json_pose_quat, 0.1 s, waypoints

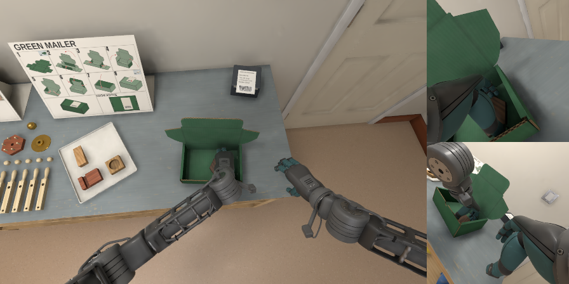R 348 -229 945, 21 8 -97, 88 41 22, 60, tips 15 10 124, 21 84 126, 4 84 125, -12 85 122. L 416 -50 837, 1 0 -100, -100 2 -1, 77, tips 15 -2 125, 21 -92 126, 4 -95 126, -12 -97 121. Base. Head 0 69. Camera 216 0 1616, 36 0 -93, 0 -100 0
{"right": {"position": [0.348, -0.229, 0.945], "rotation": [0.068, 0.534, 0.838, 0.090], "gripper": 0.060, "thumb": [0.015, 0.010, 0.124], "index": [0.021, 0.084, 0.126], "middle": [0.004, 0.084, 0.125], "ring": [-0.012, 0.085, 0.122]}, "left": {"position": [0.416, -0.050, 0.837], "rotation": [0.005, -0.702, 0.713, -0.004], "gripper": 0.077, "thumb": [0.015, -0.002, 0.125], "index": [0.021, -0.092, 0.126], "middle": [0.004, -0.095, 0.126], "ring": [-0.012, -0.097, 0.121]}, "base": [0.000, 0.000, 0.000], "head": [-0.001, 1.200]}

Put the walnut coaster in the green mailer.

{"right": {"position": [0.347, -0.229, 0.945], "thumb": [0.015, 0.009, 0.125], "index": [0.021, 0.083, 0.125], "ring": [-0.012, 0.084, 0.122]}, "left": {"position": [0.414, -0.050, 0.860], "rotation": [0.002, -0.701, 0.713, -0.003], "gripper": 0.075, "thumb": [0.015, -0.004, 0.125], "middle": [0.004, -0.095, 0.125], "ring": [-0.012, -0.093, 0.121]}, "base": [0.000, 0.000, -0.001], "head": [0.002, 1.199]}
